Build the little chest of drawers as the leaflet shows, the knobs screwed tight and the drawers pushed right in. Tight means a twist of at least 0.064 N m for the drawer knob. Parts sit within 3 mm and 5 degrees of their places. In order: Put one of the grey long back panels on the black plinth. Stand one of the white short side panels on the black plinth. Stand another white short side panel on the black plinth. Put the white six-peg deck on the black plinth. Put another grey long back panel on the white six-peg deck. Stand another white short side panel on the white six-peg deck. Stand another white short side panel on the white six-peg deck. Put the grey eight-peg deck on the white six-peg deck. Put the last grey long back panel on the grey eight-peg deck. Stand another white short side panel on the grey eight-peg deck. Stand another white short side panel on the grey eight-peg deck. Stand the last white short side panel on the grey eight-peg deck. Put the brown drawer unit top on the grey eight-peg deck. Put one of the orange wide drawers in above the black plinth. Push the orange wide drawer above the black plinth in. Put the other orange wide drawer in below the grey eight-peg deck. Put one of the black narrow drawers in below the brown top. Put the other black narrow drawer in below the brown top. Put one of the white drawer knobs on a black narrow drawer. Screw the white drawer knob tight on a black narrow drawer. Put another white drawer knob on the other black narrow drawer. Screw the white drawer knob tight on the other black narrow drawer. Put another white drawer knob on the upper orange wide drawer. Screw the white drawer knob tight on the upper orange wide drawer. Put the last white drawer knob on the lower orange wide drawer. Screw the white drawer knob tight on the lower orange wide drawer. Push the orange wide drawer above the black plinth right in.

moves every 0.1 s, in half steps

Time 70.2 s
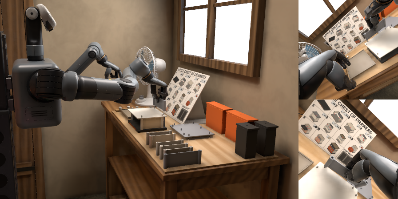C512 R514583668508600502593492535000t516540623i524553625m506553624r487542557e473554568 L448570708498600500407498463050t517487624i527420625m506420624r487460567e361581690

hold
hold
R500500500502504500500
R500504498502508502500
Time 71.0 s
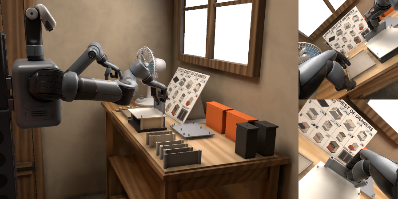C512 R514587668507600503595493531000t516540623i524553625m506553624r487542557e473555569 L448570708498600500407498463050t517487624i527420625m506420624r487460567e361581690

R500512500e502498500
R500504500
hold
Rt505525489i499485494m500491496r500501499
Rt504519492i499489496m500493497
Rt501507498i500496499m500498499r500500501
R500500500t500499500i500501500m500500499r500499501
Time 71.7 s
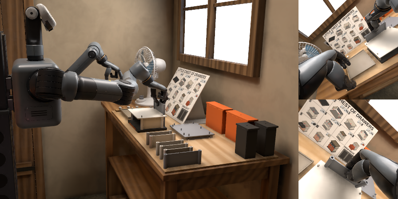C512 R514588668507600503595492531000t516539623i524554625m506554624r486543556e473555568 L448569708498600500407498463050t517487624i527420625m506420624r487460567e361581690

Rt500499500m500501500
Rt500498500i500502500m500502500
Rt500498500i500502500m500502500
Rt500495500i501507500m500505500r500500501
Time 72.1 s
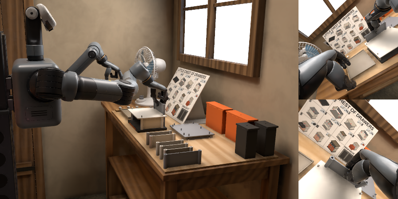C512 R514588668507600503595492531003t516536624i524556625m506556624r487542557e473555568 L448570708498600500407498463050t517487624i527420625m506420624r487460567e361581690

Rt500492499i501510499m500508500r500499505
Rt501494500i501508499r500499505
Rr500499506
Ri500501500r500499505
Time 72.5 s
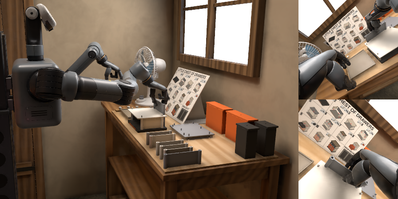C512 R514588668507600503595492531019t517529624i525565624m506564624r487541564e473555568 L448570708498600500407498463050t517487624i527420625m506420624r487460567e361581690

hold
hold
Rr500500501
R500494500
R500474498
